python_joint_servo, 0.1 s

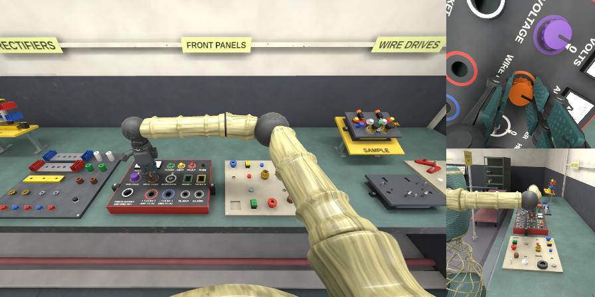R joints 90 11 88 89 -90 -88 -13, 714 181 881, 0 0 -100, 100 2 0, 27. Torso joints 576. Base. Head -12 38. Camera 123 -18 1439, 77 -16 -61, -21 -98 0
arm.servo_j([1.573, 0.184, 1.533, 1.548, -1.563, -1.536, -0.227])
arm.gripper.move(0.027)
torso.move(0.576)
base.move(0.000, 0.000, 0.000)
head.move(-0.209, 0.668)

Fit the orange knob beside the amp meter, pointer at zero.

arm.servo_j([1.570, 0.182, 1.527, 1.548, -1.566, -1.530, -0.225])
arm.gripper.move(0.000)
head.move(-0.208, 0.668)
